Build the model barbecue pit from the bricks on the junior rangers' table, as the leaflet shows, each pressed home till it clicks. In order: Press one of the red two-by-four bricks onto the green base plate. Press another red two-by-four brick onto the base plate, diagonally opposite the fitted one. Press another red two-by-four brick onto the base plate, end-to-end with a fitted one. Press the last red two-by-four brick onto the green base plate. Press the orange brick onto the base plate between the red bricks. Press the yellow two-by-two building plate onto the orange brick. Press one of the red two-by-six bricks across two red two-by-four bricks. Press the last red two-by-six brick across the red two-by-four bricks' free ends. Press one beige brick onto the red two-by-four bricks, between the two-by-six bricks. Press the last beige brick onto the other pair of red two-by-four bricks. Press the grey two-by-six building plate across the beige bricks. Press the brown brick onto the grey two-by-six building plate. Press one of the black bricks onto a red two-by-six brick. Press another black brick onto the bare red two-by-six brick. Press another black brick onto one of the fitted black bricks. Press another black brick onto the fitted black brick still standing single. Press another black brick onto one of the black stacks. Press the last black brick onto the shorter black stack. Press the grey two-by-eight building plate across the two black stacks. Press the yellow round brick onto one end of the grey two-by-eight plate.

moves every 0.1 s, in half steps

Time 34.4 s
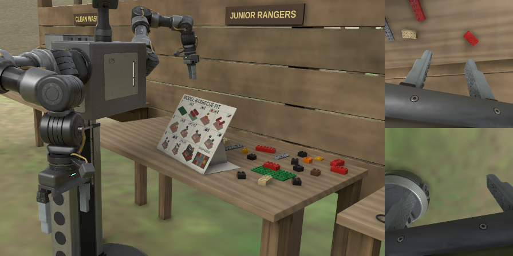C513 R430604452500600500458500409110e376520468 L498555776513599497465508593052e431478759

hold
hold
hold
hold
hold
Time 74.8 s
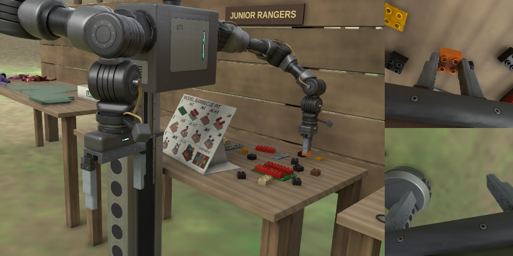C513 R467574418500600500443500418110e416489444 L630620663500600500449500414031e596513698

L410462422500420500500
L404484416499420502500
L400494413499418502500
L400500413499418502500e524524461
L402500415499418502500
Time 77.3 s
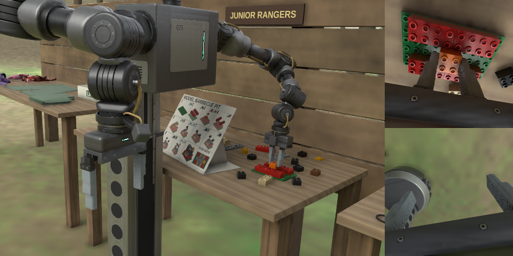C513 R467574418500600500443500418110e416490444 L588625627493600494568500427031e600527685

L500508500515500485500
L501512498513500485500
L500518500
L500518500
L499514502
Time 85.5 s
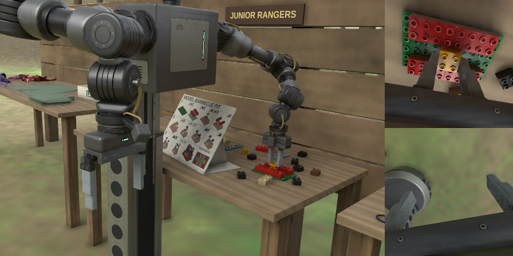C513 R467574418500600500443500418110e416489444 L588626626500600500568500427031e602529680

L500510500
L500510500
L500512500
L500516500
L500522500
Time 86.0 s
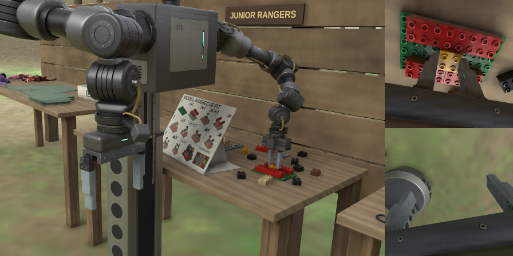C513 R467574418500600500443500418110e416489444 L588627626500600500568500427031e601530680

L500522500
L500522500
hold
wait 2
L499510502
L499502502500500500510
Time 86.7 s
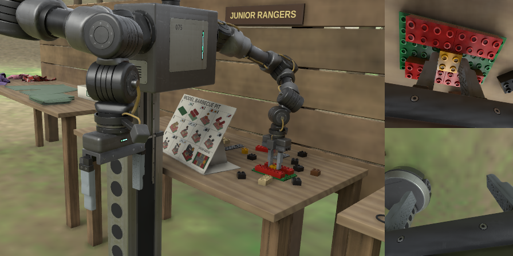C513 R467574418500600500443500418110e416489444 L588628626500600500568500427031e601531680

L499500502500500500508
hold
L500498500
L500492500
L501472502500504500500
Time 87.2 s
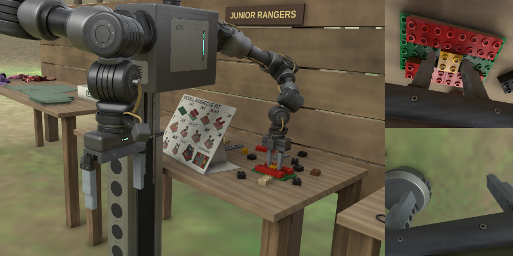C513 R467574418500600500443500418110e416489444 L588628627500600500568500427039e601531680

L501452511500510500513
L504446537500524500500
L505458568500536500500
L509476592502542501500
L509490600500544500500
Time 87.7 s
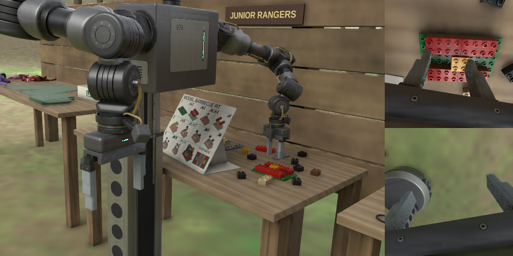C513 R467574418500600500443500418110e416489444 L589618637500600500552500415052e598521691

L509496600500544500500
L510498603500546500500
L509498598500544500500
L509500600500544500500
L509500600500544500500
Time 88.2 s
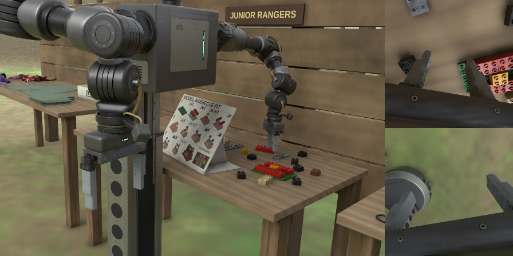C513 R467574418500600500443500418110e416489444 L591617660500600500519500402052e586509709

L510500601500546500500
L510498601500546500500
L509498600500546500500
L509498600500544500500
L509498600500546500500
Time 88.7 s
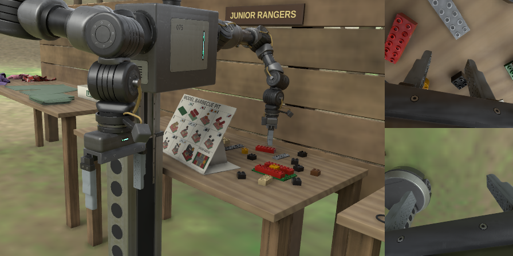C513 R467574418500600500443500418110e416489444 L593617684500600500482500402052e576498718

L510500601500546500500
L509502598500544500500e474478518
L507514583500538500500
L506526560500532500500
L503524534500520500500
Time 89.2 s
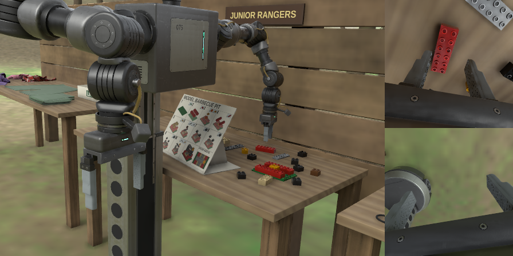C513 R467574418500600500443500418110e416489444 L594619705500600500452500413052e572494721

hold
hold
hold
hold
hold
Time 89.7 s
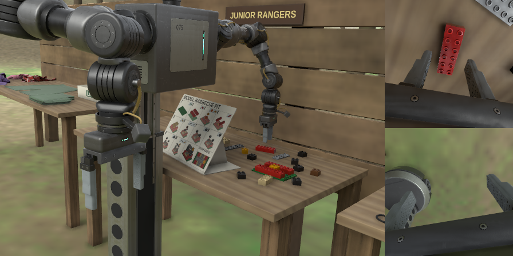C513 R467574418500600500443500418110e416489444 L595621706500600500448500414052e572494721

L496526501
L494550500500498500493
L494558500
L498544499
L500530500
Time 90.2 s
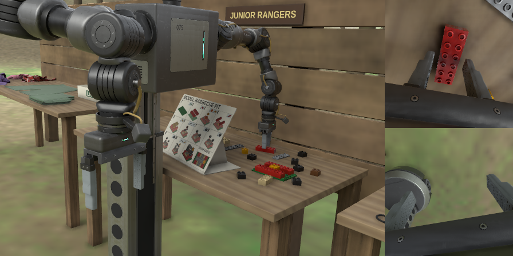C513 R467574418500600500443500418110e416489444 L594630706500600500449500414045e576501718

L498520499
L498510501
hold
hold
L500500500500498500460
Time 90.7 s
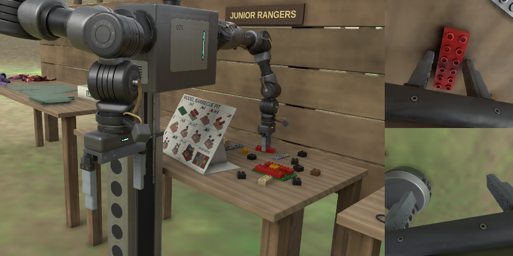C513 R467574418500600500443500418110e416489444 L594632707500600500449500414045e577503717

L500500500500498500460
L500500500500500500460
L500500500500500500469
L501496498
L500476492500494500500
L502456480500486500500
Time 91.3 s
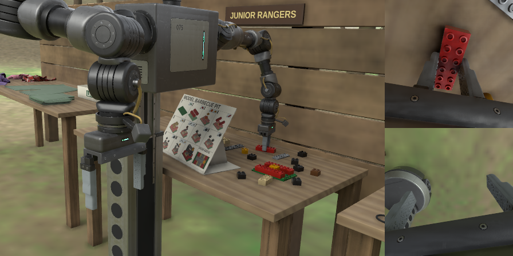C513 R467574418500600500443500418110e416489444 L594631706500600500450500413031e577502717

L502450451500474500500
L502460420500464500500
L503472397500458500500
L502482390500456500500
L502488390500456500500
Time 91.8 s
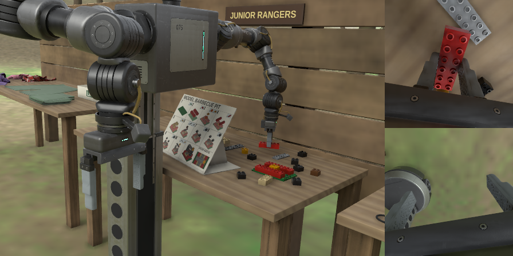C513 R467574418500600500443500418110e416489444 L594622688500600500477500403031e577500717

L502490390500458500500
L501490390499456502500
L502490390499456502500
L502490390500456500500
L503490388500456500500e553544438
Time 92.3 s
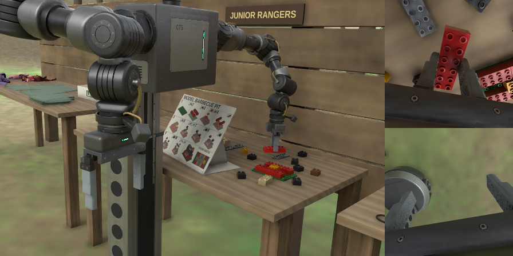C513 R467574418500600500443500418110e416489444 L595620662500600500512500401031e586510709

L502490390500456500500e555540433
L503488388500456500500
L501490390500456500500
L501490390500456500500
L502490390500456500500
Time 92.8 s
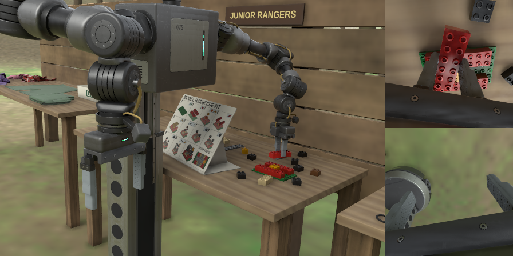C513 R467574418500600500443500418110e416489444 L596618637500600500545500411031e599520691

L503492395500458500500
L501506411500462500500
L500520435500470500500
L500524465500482500500
L501518488
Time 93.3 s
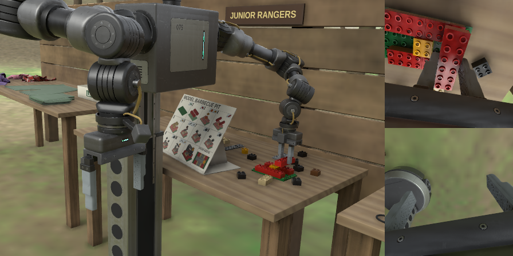C513 R467574418500600500443500418110e416489444 L596619618500600500568500426031e606527673

L500510500
L499506502
hold
hold
hold
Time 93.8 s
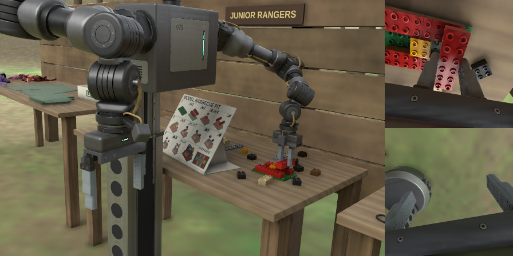C513 R467574418500600500443500418110e416489444 L596621618500600500568500427031e605528673

L500510500500498500500
L500520500
L500522500
L500516500
L500512500
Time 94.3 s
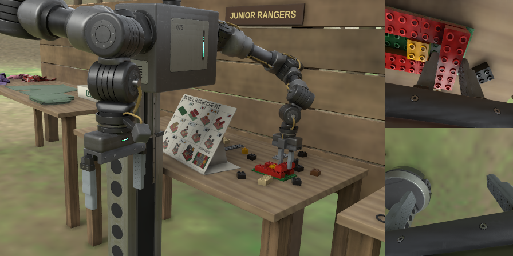C513 R467574418500600500443500418110e416489444 L597624618500600500569500427031e605530672

L498510499
L500512500
L500516500
L500522500e500506492
L500528500
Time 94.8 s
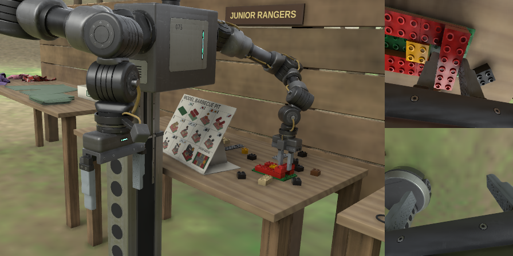C513 R467574418500600500443500418110e416489444 L596626618501600500569500427031e605530672

hold
hold
hold
L499510502
L499502502499500502510
L499500502499500502508
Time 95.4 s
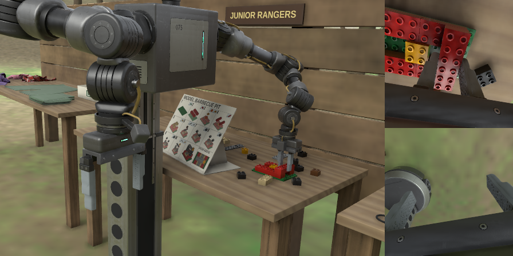C513 R467574418500600500443500418110e416489444 L596626618501600500569500427031e605530672

hold
L500498500500500500500
L500494500
L500478500
L501460504
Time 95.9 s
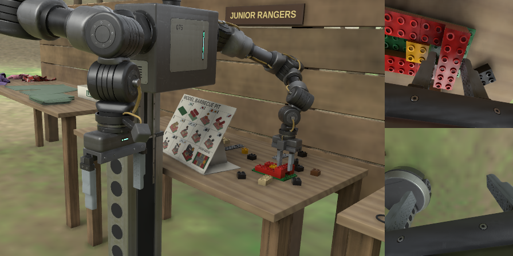C513 R467574418500600500443500418110e416489444 L596625618500600500569500427039e605530672

L500444523
L497440547500500500513
L495444574
L496454584
L497468576
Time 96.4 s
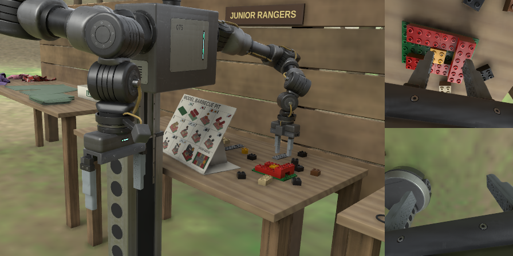C513 R467574418500600500443500418110e416489444 L596612629501600500569500427052e603520685

L497476560
L499486533
L500494515
hold
hold
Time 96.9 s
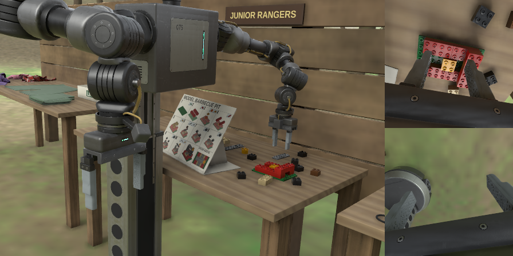C513 R467574418500600500443500418110e416489444 L595609637500600500569500427052e599516693

hold
B500500505
B500500519
R502500501 B500500539
B500500554
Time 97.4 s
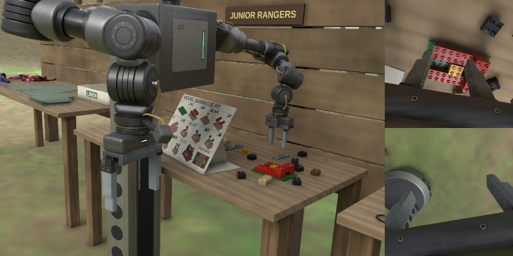C513 R479574418500600500448500414110e423489442 L592609645500600500573500432052e594516699

R506498502 L501502504 B500500558
R503498503 B500500551
B500500536
B498500516
R493502496 L499498496 B490500503
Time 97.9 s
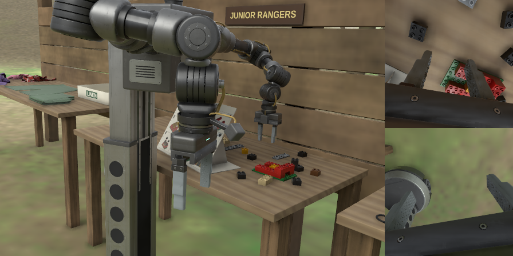C513 R503574421499600500460500408110e448489436 L584609662500600500582500442052e577516717

L499498496 B477500498
B469500499
B472500500
B486500502
B497500513
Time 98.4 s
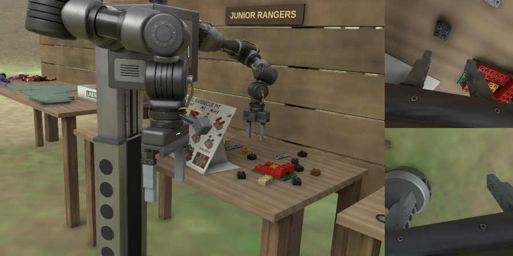C513 R490573427501600500460500408110e436489441 L573608667501600500582499442052e567516721

B501500530
R516506496 L509504498 B501500547
B501500551
B500500543
R495496503 B499500525
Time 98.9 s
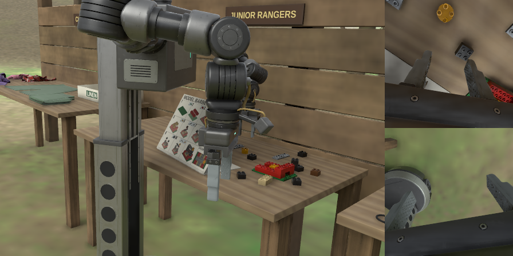C513 R518573433500600500474500403110e460489439 L563609683500600500589500455052e549516734

hold
R498506491 L505498491
hold
L500500500
hold
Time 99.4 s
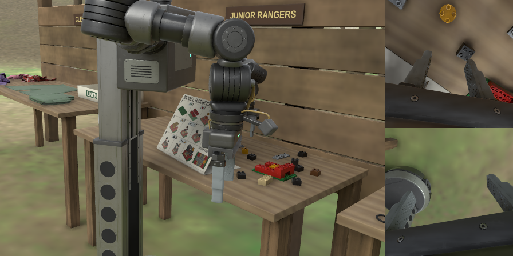C513 R519574432500600500475500403110e461489439 L563609682500600500590500455052e548516735

hold
hold
hold
hold
hold
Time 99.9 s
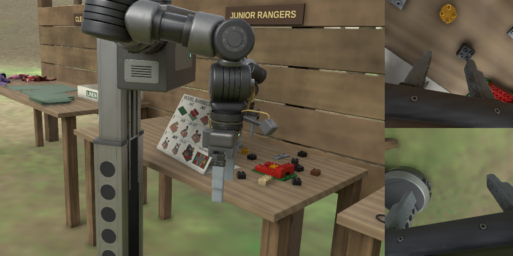C513 R519574432500600500475500403110e461489439 L563609682500600500589500455052e548516735

hold
L486502519500502500500
L469504537500504500500
L448508564500508500500
L436510579500510500500
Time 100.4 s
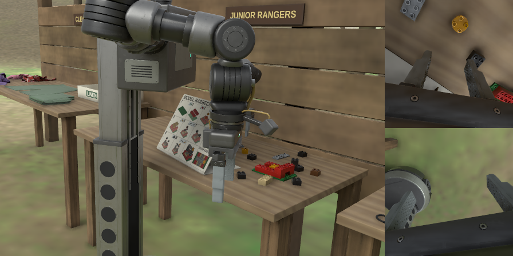C513 R519574432500600500475500403110e461489439 L557610690500600500588500452052e541514740

L428512590500512500500
L426512591500512500500
L426512591500512500500
L426512591500512500500
L425512593500512500500
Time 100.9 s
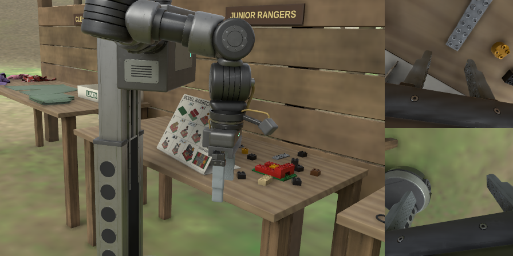C513 R519574432500600500475500403110e461489439 L540613711500600501583500444052e521501750

L425512593498512499500
L427510593498512499500
L428512592500512500500e447452510
L428512590500512500500
L432516584500512500500
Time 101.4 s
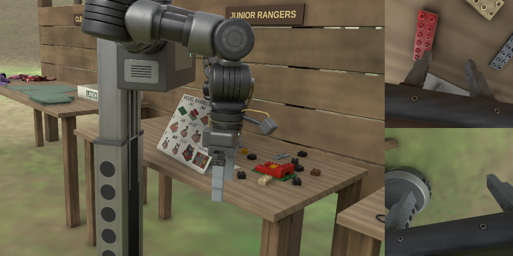C513 R519574432500600500475500403110e461490439 L522616732500600500577500436052e508489753

L446524566500510500500
L464532546500508500500
L484526520
L493512508
hold
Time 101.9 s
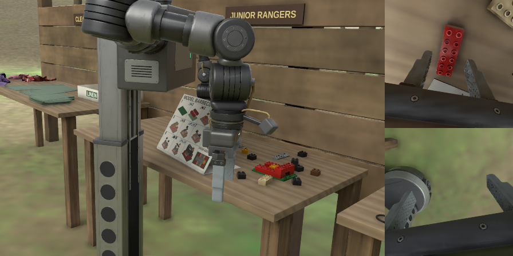C513 R519574432500600500475500403110e461490439 L516621740500600500574500433052e508490753

hold
hold
L497526495
L496550491500498500493
L495558490
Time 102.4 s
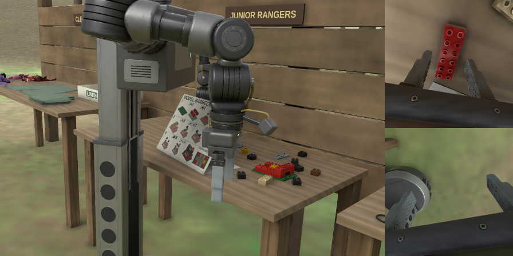C513 R519574432500600500475500403110e461490439 L515627739500600500574500433052e511494753

L497544495
L498528499
L500520500
hold
hold
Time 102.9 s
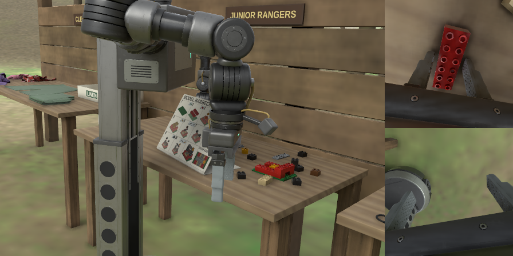C513 R519574432500600500475500403110e461490439 L515632739500600500575500433045e515501752

L499500502
L499500502500500500460
L500500500500500500460
L500500500500500500469
hold
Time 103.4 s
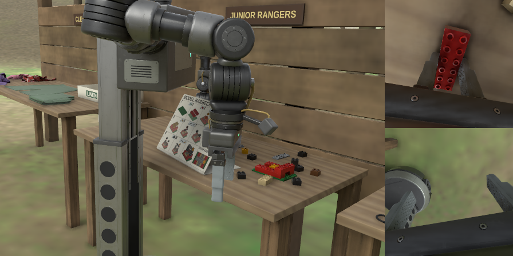C513 R519574432500600500475500403110e461490439 L515632739500600500575500434031e515501752

L501488496
L505466491
L519452470
L537454438500502500500
L554466407
